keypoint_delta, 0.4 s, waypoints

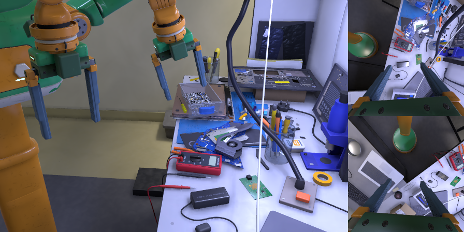R -182 280 488, 0 100 0, 77 0 64, 80. L 26 309 705, 23 96 17, 92 -27 27, 80. Camera 614, 0 48 88, 100 0 0

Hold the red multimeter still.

R499500501 L521584517550463459559494553
